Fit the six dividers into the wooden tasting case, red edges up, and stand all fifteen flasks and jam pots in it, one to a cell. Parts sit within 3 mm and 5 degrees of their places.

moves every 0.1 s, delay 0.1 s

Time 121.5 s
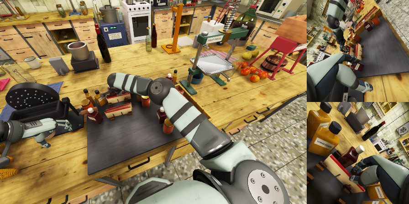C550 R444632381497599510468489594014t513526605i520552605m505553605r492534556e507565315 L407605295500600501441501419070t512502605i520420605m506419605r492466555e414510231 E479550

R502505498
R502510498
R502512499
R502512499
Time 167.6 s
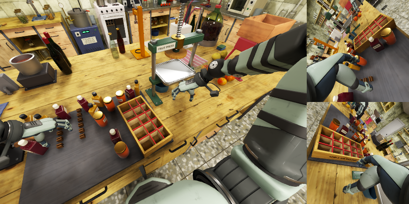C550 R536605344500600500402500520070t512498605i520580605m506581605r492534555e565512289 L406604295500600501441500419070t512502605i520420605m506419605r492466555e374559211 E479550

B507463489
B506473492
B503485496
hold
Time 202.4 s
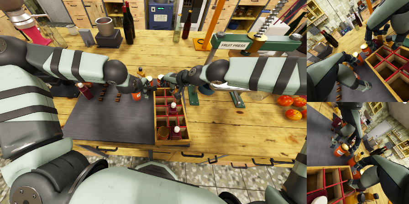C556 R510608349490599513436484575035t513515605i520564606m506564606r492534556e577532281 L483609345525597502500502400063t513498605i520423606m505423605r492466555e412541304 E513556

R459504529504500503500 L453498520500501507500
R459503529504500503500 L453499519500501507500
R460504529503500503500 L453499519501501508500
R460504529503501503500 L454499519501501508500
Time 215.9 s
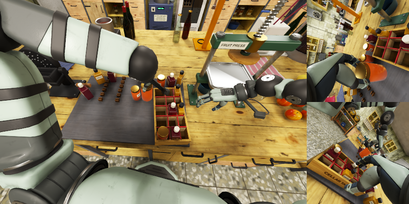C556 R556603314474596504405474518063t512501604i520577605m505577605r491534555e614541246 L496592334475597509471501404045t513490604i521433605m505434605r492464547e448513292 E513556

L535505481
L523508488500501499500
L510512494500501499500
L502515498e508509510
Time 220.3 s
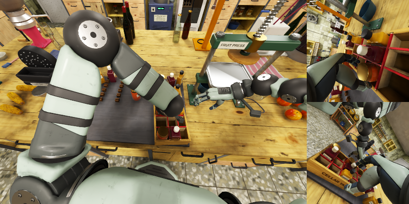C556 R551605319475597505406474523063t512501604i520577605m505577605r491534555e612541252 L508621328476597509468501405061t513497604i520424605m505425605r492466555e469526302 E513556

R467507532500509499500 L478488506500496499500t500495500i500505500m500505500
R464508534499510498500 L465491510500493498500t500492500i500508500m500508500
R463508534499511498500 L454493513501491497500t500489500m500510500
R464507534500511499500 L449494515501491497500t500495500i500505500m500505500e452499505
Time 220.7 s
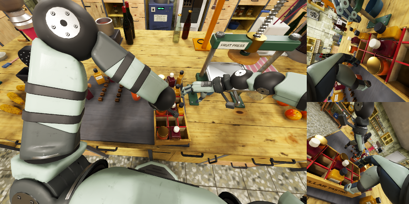C556 R537609334478597507410477537063t512501604i520577605m505577605r491534555e602540267 L495616333478597507477502403046t513490604i520431605m505432605r492466555e456522302 E513556

R464507534501510499500 L447495515500490497500t500496500i500505500m500504500e447502504
R464508535500510499500 L447495515500490497500t499500500i500501500m500501500e446504500
R465508535500511499500 L447496515500490497500t500495500i500503500m500503500r500500499
R465508534500511499500 L447496515500490497500t500499500m500501500r500500501
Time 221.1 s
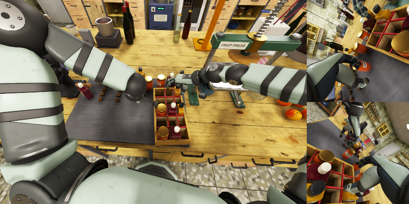C556 R522612350481598510416479551063t512501604i520577605m505577605r491534555e589543280 L472614339483598504492503400039t513487604i520434605m505436605r492466555e432523301 E513556

R465508534500511498500 L448496515501490497500t500498500m500502500r500500501
R465508534500511498500 L448497515501490497500m500499500r500500501
R466508534500510499500 L448497515501490497500m500499500
R466508534500510499500 L448497515500490497500m500499500e452523482
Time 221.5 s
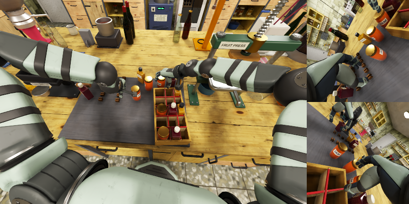C556 R507616366485598512425481564063t512501604i520577605m505577605r491534555e571548291 L449613346487599502507503400037t513485605i520436605m505436605r492466556e410529295 E513556

R468507533500510499500 L449496515500490497500
R470507531500510499500 L448497515501490497500
R477505523501508499500 L449497514501490497500
R485503515501505499500 L449497514501490497500
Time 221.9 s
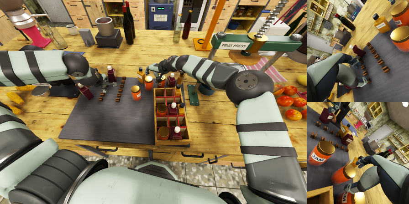C556 R496619379488599512434483573063t512501604i520577605m505577605r491534555e551557296 L429613352492600501520502402037t513485605i520436605m505436605r492466556e393540285 E513556

R494501507 L450496514501490497500
L450496515500490497500
R502499499 L451497515500490497500e489518493
L453498513501491498500
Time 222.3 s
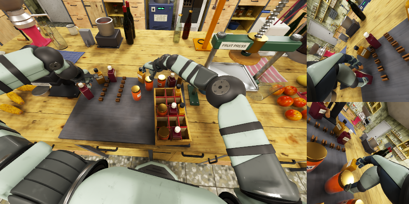C556 R493620382489599514436483575063t512501604i520577605m505577605r491534555e547559297 L407612360498600500535501406037t513485605i520436605m505436605r492466556e385549279 E513556

L463498510501493499500
R501499498 L475498506500495499500
L488498503
L497498500501499500500
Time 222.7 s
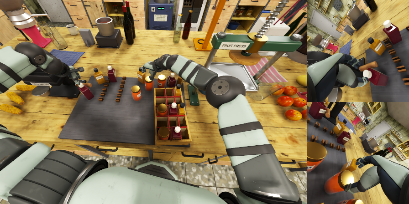C556 R493620382490599514436483575063t512501604i520577605m505577605r491534555e547559297 L393612364501600500543500410037t513485605i520436605m505436605r492466556e384552278 E513556

hold
hold
hold
hold
hold
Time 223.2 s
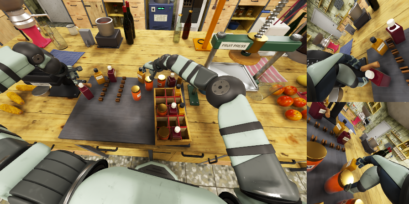C556 R493620383490599514436483575063t512501604i520577605m505577605r491534555e547559297 L392612364501600501544500410037t513485605i520436605m505436605r492466556e384552278 E513556

R503499497 L503498497
R503499496
hold
L501499498
hold
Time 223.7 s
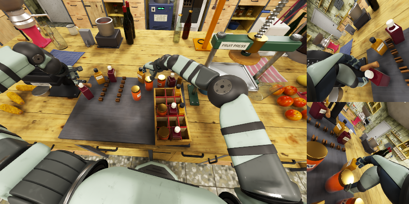C556 R493620382489598514436483575063t512501604i520577605m505577605r491534555e548559297 L393612364501600501544501410037t513485605i520436605m505436605r492466556e384552278 E513556

hold
R502503498
R502509498
R502512499
R501512499 L501499499
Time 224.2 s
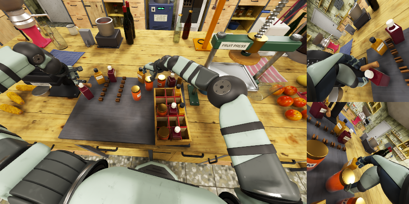C556 R494623382490599513436483575063t512501604i520577605m505577605r491534555e548561297 L393612364501600501544501410037t513485605i520436605m505436605r492466556e384552278 E513556

R501511498
R500510498t501502500i500499500m500499500
R501507498t501505500i500495500m500496500
R501504498t500506500m500495500
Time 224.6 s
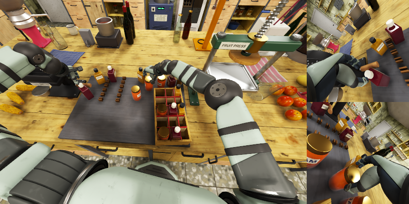C556 R493628382490599514436483575060t513503604i520575605m505576605r491534555e547564298 L393612364501600501544501410037t513485605i520436605m505436605r492466556e384552278 E513556

Rt500506500i500495500m500495500
Rt500505500i500495500m500495500
R501499498t500505500i500495500m500495500
Rt500499500i500495500m500495500
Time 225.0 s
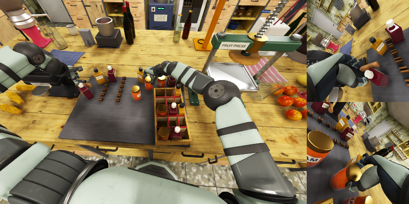C556 R494628382490599514436483575049t513508604i520570605m505570605r491534555e547564298 L393612364501600501544501410037t513485605i520436605m505436605r492466556e384552278 E513556

Rt500499500i500498500m500495500
Rt500503500m500499500
Rt500510500i499497500m500498500r500500499
Rt501516499i499495500m500496499r500500497
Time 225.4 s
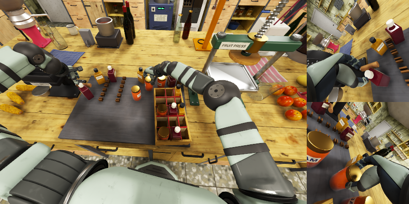C556 R494628382490599514436483575046t513509605i520568605m505568606r491534555e547564298 L393612364501600501544501410037t513485605i520436605m505436605r492466556e384552278 E513556

Rt501516498i499493499m500494498
Rt501516498i499492499m500492498
Ri499491499r500500498
R501492498r500500498
R501483498r500500498
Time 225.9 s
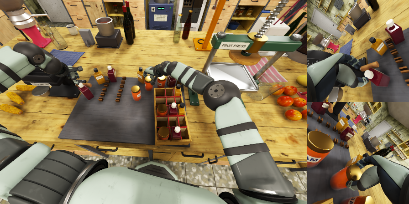C556 R494628382490599513436483575045t513510605i520568605m505567605r491534551e547563297 L393612364501600501544500410037t513485605i520436605m505436605r492466556e384552278 E513556

R501470498r500501498
R501459498
R502460497r500501498e500484497
R502469495
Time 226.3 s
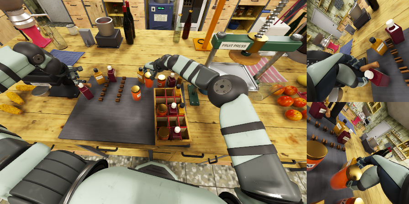C556 R494613382490598514436483575045t513510605i520568605m505567605r491535549e549555296 L393612364501600501544501410037t513485605i520436605m505436605r492466556e384552278 E513556

R504478487500497500500
R507482476500495500500t500515498r500501499
R511483463500493500500
R513483454500491500500
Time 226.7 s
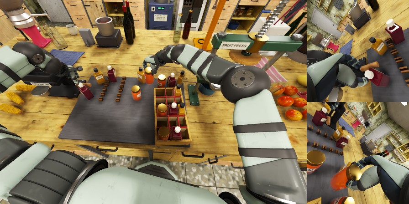C556 R495606375489599513432483571045t513510605i520568605m505567605r491536548e559545292 L393612364501600501544500410037t513485605i520436605m505436605r492466556e384552278 E513556

R514484449499489499500
R514485449499489499500
R514487449499489500500
R514489449499489500500e533487480
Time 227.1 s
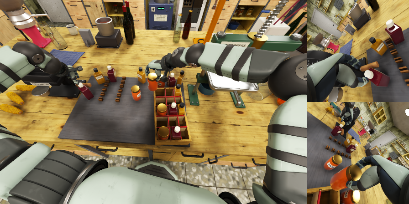C556 R501600354488599511422484560045t512510605i520568605m505567605r491536547e574534283 L393611364501600501544501410037t513485605i520436605m505436605r492466556e384552278 E513556

R514490448499489499500e531490479
R515491448499489499500
R515494448499489500500
R514496449499489500500
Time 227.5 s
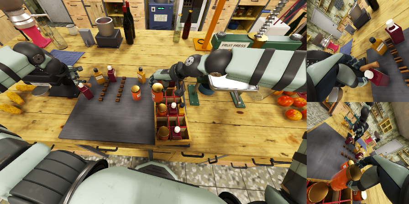C556 R507597331487599508413485546045t512510605i520568605m505567605r491536547e588530273 L393612364501600501544500410037t513485605i520436605m505436605r492466556e384552278 E513556

R513502453499490499500
R511508460499492499500
R507512474500495500500
R504514489500497500500
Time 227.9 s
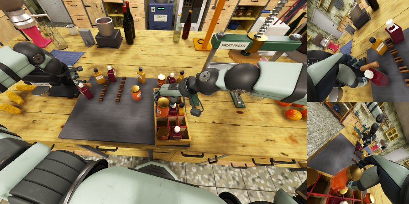C556 R511599313487599506407486534045t512510605i520568605m505567605r491536547e596530266 L393612364501600501544501410037t513485605i520436605m505436605r492466556e384552279 E513556

R502510497
hold
hold
hold
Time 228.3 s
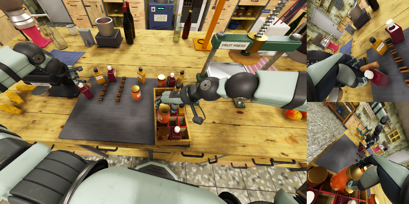C556 R512603311487599505407486533045t512510605i520568605m505567605r491536547e596531267 L393612364501600501544500410037t513485605i520436605m505436605r492466556e384552278 E513556

R501501498 L501505498
R501505499500500501500 L500511498499500500500
R501509499 L500514498
R501511499501500501500 L501513499
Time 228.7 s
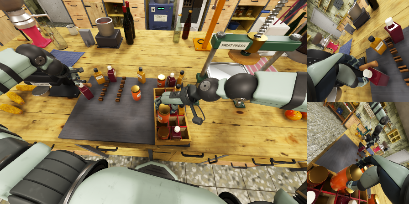C556 R512604312486599505407486533045t512510605i520568605m505567605r491536547e596532268 L392615364501600500544500410037t513485605i520436605m505436605r492466556e384553279 E513556

R500513498501500501500 L501511498
R500515498 L501509498t500498500i500502500m500502500
R501518498500500501500 L501506498t500495500i500505500m500505500
R501520499 L501503499
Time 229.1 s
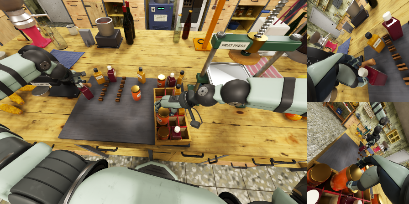C556 R512611312486599506407485533045t512510605i520568605m505567605r491536547e597536271 L392620364501600500544499410035t513484605i520437605m505437605r492466556e383555279 E513556

R501523499e502517511 Lt500495500i500505500m500505500
R501524499 Lt500496500i500505500m500505500
R501521499 Lt500496500i500505500m500505500
R501517498t501511499i500494500m500494499 Lt500496500i500505500m500505500
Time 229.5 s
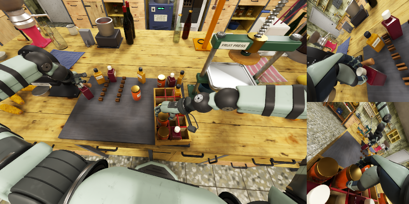C556 R512623312485599505407484533045t512510605i520568605m505567605r491536547e596543276 L393621364501600500544500410022t513479605i520445605m505444605r492466556e383555279 E513556

R500512498t500504500i500498500m500498500 Lt500501500i500505500m500505500
R500507499t500499500i500501500m500501500 Lt500501500i500505500m500505500
R501502499 Lt500496499i500501499m500501499
Ri500501500m500501500 L500499498t501488498i499502499m500502499r500500498
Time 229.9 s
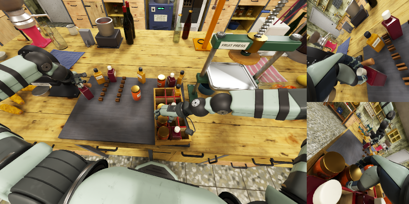C556 R511627312485599506407484533047t512508605i520568606m505568605r491536547e596546277 L393621364501600500544500410020t513480605i520448606m505447606r492466556e383555279 E513556

Rt500499500i500501500m500501500 Lt501483495i499504498m500504497
Rt500497500i500503500m500503500 Lt501484495i499506498m500506497r500500497
R501500499t500493500i500507500m500507500r500499502 Li499508498m500508497
Rt501495500i500506500m500507500r500499504 Lt501486496r500500498
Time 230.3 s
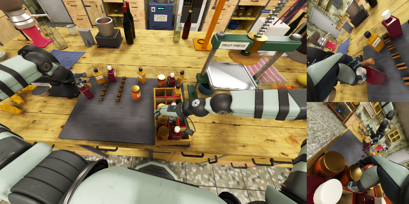C556 R512627312485599506407484533054t512506605i520572606m505572605r491536548e596546277 L392621364501600500544500410017t513476604i520447605m506446605r492466553e383555279 E513556

Rm500504500r500499504 Lr500500498
R500498499r500499505 L501497499r500500498
R500491499r500499504 L501490499
R501483498r500499503 L501481499r500500498
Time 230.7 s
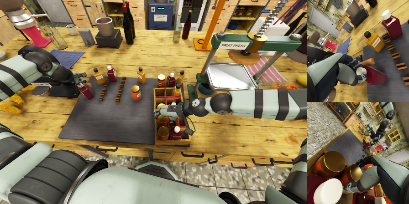C556 R512626312485599506407484533061t513503605i520576606m505576605r491534553e596545277 L392620364501600500544499410017t513477604i520448605m506447605r492466551e384554279 E513556

R504480498 L502473498
R508480498t500501500i500499500m500498500r500500501 L504471496
R519482498t500505500i500496500m500495500 L514475493500502500500r500499498
R532484499t500508500i500492500m500492500 L526482489500505500500
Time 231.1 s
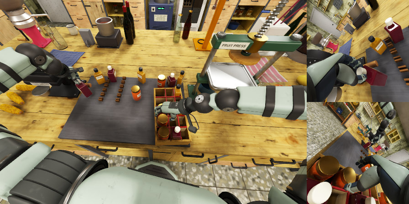C556 R514618311485599506407484533060t513503605i520576606m505575605r491534555e600540271 L394610363501600500543500410017t513477604i520448605m506447605r492466549e385550278 E513556

R544485499t500511500i500490500m500490500 L538484484500507500500
R550484499t500504500i500496500m500495500e528503464 L547482481500508500500
R552485499t500504500i500496500m500495500e526506463 L551482479500509500500r500499499e507485503
R552487498t500503500i500497500e521506465 L551484478500509500500
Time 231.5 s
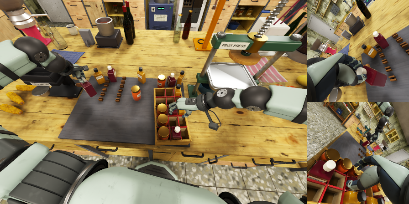C556 R533612311484599506407483533042t513512605i520567606m505566606r491534555e612541255 L411604357501600500533500406017t513477604i520448605m506447605r492465548e386545278 E513556

R551487499m500497499e517506468 L549485479500509500500
R550488500t499500500m500499500 L549485479500510500500
R549489500t500501500i500498500m500499500 L550486479500510500500
R545490499i500499500m500501500 L551486479499509500500
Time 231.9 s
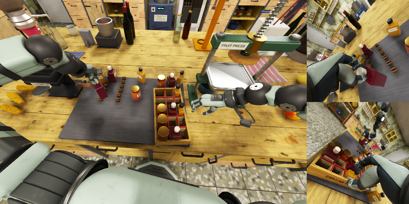C556 R555607311484599505407483533037t513514605i520564606m505563605r491534555e618544241 L433598348500600501519501402017t513477604i520448605m506447605r492464547e392535280 E513556

R535492499t500501500 L551486479499509500500
R523495499 L551487479500509499500
R510497499 L550488480500509499500
R502498499 L549488479500510500500e531479506
